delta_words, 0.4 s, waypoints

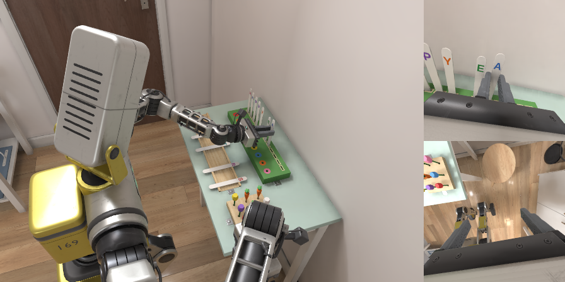R 92 685 268, 0 100 0, 37 0 -93, 110. L 229 830 855, 94 18 30, 30 0 -95, 17. Base. Camera 947, 1 72 69, 100 -1 0

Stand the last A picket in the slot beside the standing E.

R right 0 L down 10 tipaway 0 close 17 B500500500
